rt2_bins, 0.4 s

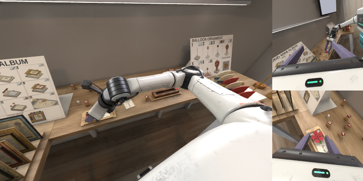R 469 20 36, 46 44 -77, 69 -72 0, 67. L 375 318 279, 42 -90 -7, -89 -40 -21, 128. Base. Head -29 42. Camera 143 -40 416, 65 -36 -67, -48 -88 0

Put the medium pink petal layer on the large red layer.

0 133 102 149 129 130 112 128 128 128 128 128 128 128 0 128 128 128 128 128
